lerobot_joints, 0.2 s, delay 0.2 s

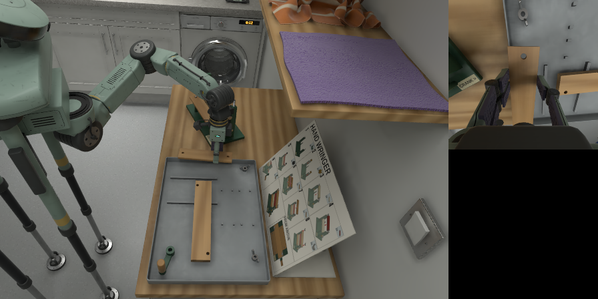R joints -45 108 84 110 -110 -87 -43, 667 -110 83, -1 -4 -100, -39 -92 4, 49. Torso joints 592. Base. Camera 371 -829 890, 29 64 -71, 93 -35 7
{"j1.pos": -44.8, "j2.pos": 107.7, "j3.pos": 84.2, "j4.pos": 110.2, "j5.pos": -110.1, "j6.pos": -87.3, "j7.pos": -42.9, "grip.pos": 41, "t1.pos": 591.8, "forward.pos": 0.0, "left.pos": 0.0, "turn_left.pos": 0.0}

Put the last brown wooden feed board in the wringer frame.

{"j1.pos": -60.8, "j2.pos": 105.4, "j3.pos": 74.0, "j4.pos": 113.3, "j5.pos": -116.3, "j6.pos": -96.2, "j7.pos": -19.9, "grip.pos": 33, "t1.pos": 591.0, "forward.pos": -0.1, "left.pos": 0.2, "turn_left.pos": 0.0}
